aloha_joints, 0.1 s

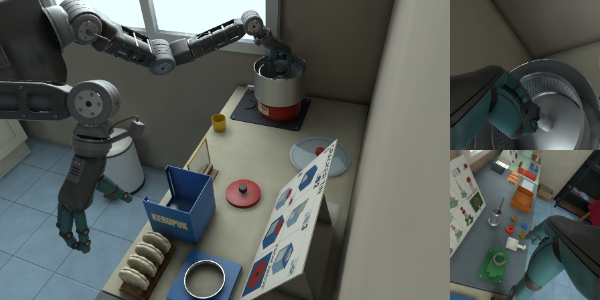R joints 109 -9 -113 52 -88 97 -54, 628 29 394, 5 11 -99, 35 -93 -9, 96, tips 15 -12 123, 21 106 124, 4 106 125, -13 107 122. L joints -15 42 68 74 30 -70 0, 207 882 198, 0 0 -100, -48 -88 0, 27, tips 18 -25 124, 24 -68 126, 6 -65 125, -10 -41 59. Torso joints 424. Camera 1111 -12 920, -62 41 -67, 60 79 -7
[-0.253, 0.728, 1.179, 1.295, 0.522, -1.213, -0.005, 0.28, 0.018, -0.025, 0.124, 0.024, -0.068, 0.126, 0.006, -0.065, 0.125, -0.010, -0.041, 0.059, 1.896, -0.154, -1.977, 0.903, -1.537, 1.697, -0.940, 1.00, 0.015, -0.012, 0.123, 0.021, 0.106, 0.124, 0.004, 0.106, 0.125, -0.013, 0.107, 0.122, 0.424]

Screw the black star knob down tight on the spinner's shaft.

[-0.283, 0.774, 1.212, 1.203, 0.746, -1.209, -0.341, 0.11, 0.017, -0.056, 0.112, 0.021, -0.048, 0.119, 0.006, -0.052, 0.119, -0.010, -0.042, 0.057, 1.896, -0.155, -1.978, 0.901, -1.537, 1.697, -0.941, 1.00, 0.015, -0.012, 0.123, 0.021, 0.106, 0.124, 0.004, 0.106, 0.125, -0.013, 0.107, 0.122, 0.425]
